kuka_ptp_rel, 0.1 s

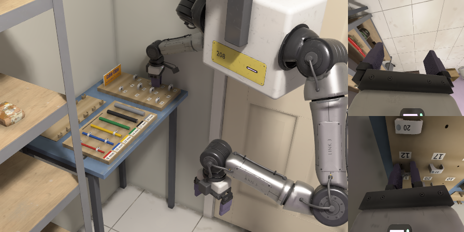R joints -51 18 60 73 56 -67 -14, -150 -665 835, 0 0 -100, 84 54 0, 21. L joints 18 33 -64 125 31 -101 71, 275 111 933, 0 0 -100, 0 100 0, 94. Torso joints 525. Base. Camera 1010 741 1903, -55 -61 -57, -75 66 2

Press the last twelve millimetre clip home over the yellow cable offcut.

R: GRIP(36.1)
